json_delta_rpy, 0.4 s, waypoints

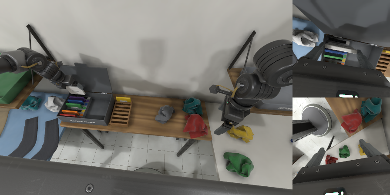R 380 -269 303, 0 0 -100, 94 -34 0, 110. L 584 513 171, 29 -1 -96, 0 -100 1, 99. Base. Head 6 55. Camera 122 8 778, 58 6 -81, 10 -99 0

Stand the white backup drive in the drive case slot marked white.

{"right": {"position": {"x": 0.4, "y": -0.6, "z": -0.5}}, "left": {"position": {"x": 12.9, "y": 17.4, "z": -31.2}, "rotation": {"roll": 0.3, "pitch": -0.1, "yaw": 0.1}, "grip": 0.80}}
